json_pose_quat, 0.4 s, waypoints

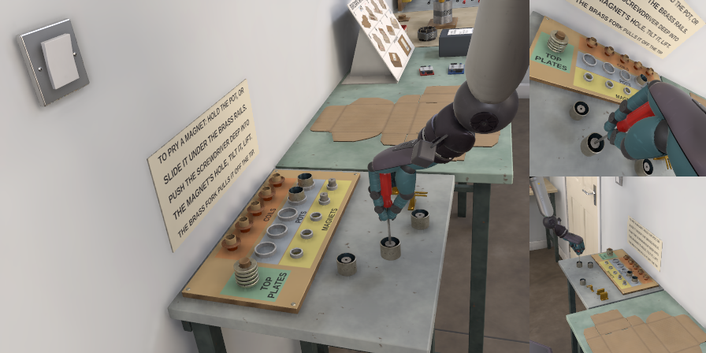R 446 68 104, 12 -2 -99, 95 -28 12, 0, tips 15 44 123, 24 52 126, 6 50 123, -10 43 56, -22 42 51. Base. Camera 242 772 554, 46 -77 -44, -88 -44 -15
{"arm": {"position": [0.446, 0.068, 0.104], "rotation": [0.043, 0.800, 0.598, 0.041], "gripper": 0.000, "thumb": [0.015, 0.044, 0.123], "index": [0.024, 0.052, 0.126], "middle": [0.006, 0.050, 0.123], "ring": [-0.010, 0.043, 0.056], "little": [-0.022, 0.042, 0.051]}, "base": [0.000, 0.000, 0.000]}

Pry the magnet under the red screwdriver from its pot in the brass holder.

{"arm": {"position": [0.444, -0.036, 0.116], "rotation": [0.039, 0.758, 0.649, 0.044], "gripper": 0.001, "thumb": [0.018, 0.064, 0.114], "index": [0.021, 0.039, 0.120], "middle": [0.005, 0.042, 0.120]}}
